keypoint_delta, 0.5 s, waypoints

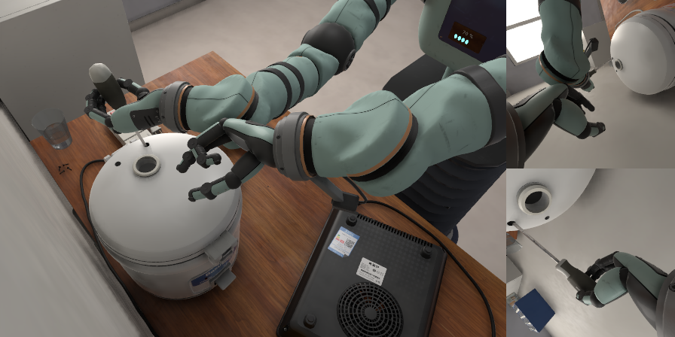R -203 384 421, -61 6 79, -77 16 -62, 23, tips 13 20 104, 19 56 105, 5 56 105. L -66 352 246, -81 47 -36, 41 0 -91, 15, tips 13 -20 104, 13 -59 105, 5 -37 62. Camera 778, 1 80 59, 100 -1 0

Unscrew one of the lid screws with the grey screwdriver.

R500505500489503491512498509t504516496i499493498m500493497 L500500501498499504502499496t500500500i500500500m500500500
